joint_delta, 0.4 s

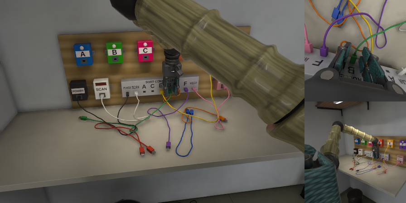R joints 123 27 -76 91 63 -56 -30, 363 -948 99, 3 -14 -99, 98 19 0, 34. Torso joints 610. Base. Camera 386 39 527, 6 -89 -44, -100 -6 -3

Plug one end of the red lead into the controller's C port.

R522470475523485487502501 T499 B500500500
